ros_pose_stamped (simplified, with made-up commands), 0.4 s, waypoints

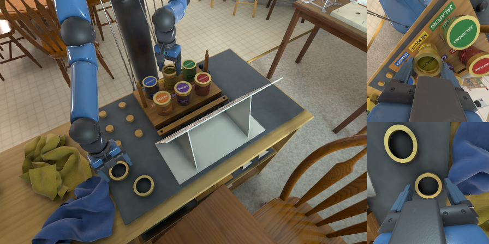R 627 -409 40, 20 3 -98, 13 -99 0, 84. L 373 -34 134, 0 0 -100, 81 58 0, 71. Base. Camera 974 -312 723, -48 26 -84, 53 85 -4
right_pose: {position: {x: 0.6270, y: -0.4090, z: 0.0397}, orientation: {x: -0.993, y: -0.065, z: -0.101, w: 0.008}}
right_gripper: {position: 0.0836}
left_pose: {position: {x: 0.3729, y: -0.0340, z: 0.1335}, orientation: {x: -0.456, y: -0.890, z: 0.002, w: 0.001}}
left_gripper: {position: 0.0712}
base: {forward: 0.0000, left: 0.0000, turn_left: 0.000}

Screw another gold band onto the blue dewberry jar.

right_pose: {position: {x: 0.6286, y: -0.4082, z: 0.0267}, orientation: {x: -0.993, y: -0.065, z: -0.102, w: 0.007}}
left_pose: {position: {x: 0.3732, y: -0.0341, z: 0.1251}, orientation: {x: -0.456, y: -0.890, z: 0.002, w: 0.001}}
left_gripper: {position: 0.0612}
base: {forward: 0.0002, left: 0.0001, turn_left: 0.000}
